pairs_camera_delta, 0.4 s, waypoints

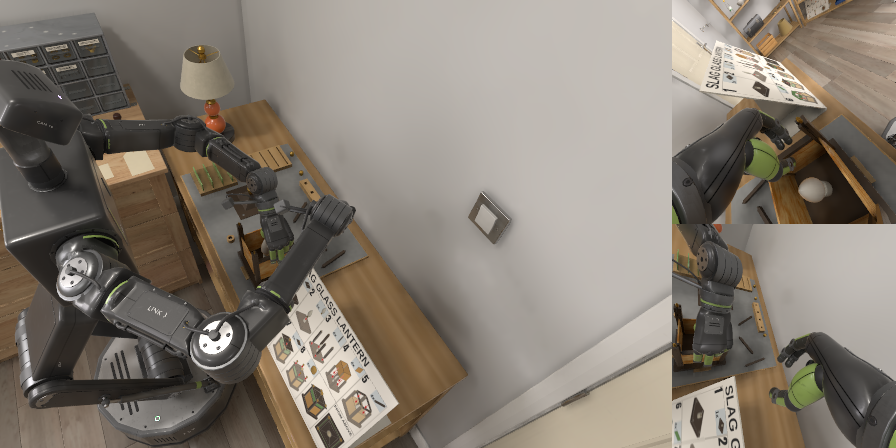R -21 20 986, -9 61 79, 18 -77 61, 41, tips 15 19 124, 24 75 126, 6 75 125, -10 41 66, -22 39 59. L -180 89 1174, -8 63 78, -43 -72 54, 18, tips 15 -29 125, 23 -63 125, 5 -62 125, -9 -40 61, -21 -39 55. Base. Camera 1130, 8 -62 -78

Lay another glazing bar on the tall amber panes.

R: position x=+0 y=+0 z=+0 grip=+1 thumb thumb_x=+0 thumb_y=+0 thumb_z=+0 index index_x=+0 index_y=+1 index_z=+0 ring ring_x=+0 ring_y=+0 ring_z=+0 little little_x=+1 little_y=+0 little_z=-1 | L: position x=+0 y=-1 z=-2 rotation rx=+0.0 ry=-0.2 rz=-0.3 grip=-1 thumb thumb_x=+0 thumb_y=-2 thumb_z=+0 index index_x=+0 index_y=-1 index_z=+0 middle middle_x=+0 middle_y=-2 middle_z=+0 ring ring_x=+0 ring_y=+0 ring_z=+5 little little_x=+1 little_y=+0 little_z=+4 | base forward=+0 left=+0 turn_left=+0.0
